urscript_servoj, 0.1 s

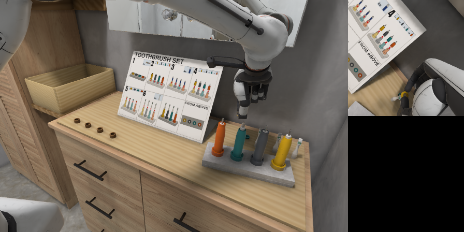R joints 57 36 75 19 52 -83, 528 -562 136, -4 -9 -99, 99 -16 -3, 4, tips 24 47 155, 26 83 156, 9 62 97, -14 58 86, -31 57 78. Torso joints 520. Camera -77 -392 455, 87 9 -49, 11 -99 2
servoj([1.0027, 0.6291, 1.3100, 0.3272, 0.9151, -1.4456])
rq_move(247)
set_thumb([0.024, 0.047, 0.155])
set_index([0.026, 0.083, 0.156])
set_middle([0.009, 0.062, 0.097])
set_ring([-0.014, 0.058, 0.086])
set_little([-0.031, 0.057, 0.078])
set_torso([0.520])

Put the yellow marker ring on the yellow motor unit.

servoj([1.0795, 0.6165, 1.2632, 0.3009, 1.0494, -1.5778])
rq_move(253)
set_thumb([0.024, 0.048, 0.154])
set_index([0.025, 0.081, 0.155])
set_middle([0.009, 0.062, 0.098])
set_little([-0.030, 0.057, 0.078])
